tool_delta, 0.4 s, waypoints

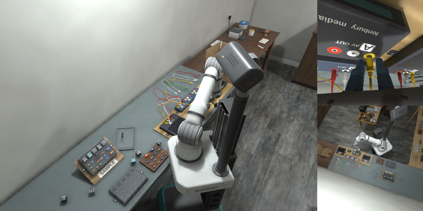R 229 1202 1249, -64 77 9, -14 0 -99, 18. Base. Camera 1279, -3 68 73, 100 4 0

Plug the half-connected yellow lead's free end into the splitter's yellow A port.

R494498457500503497500 B500500500
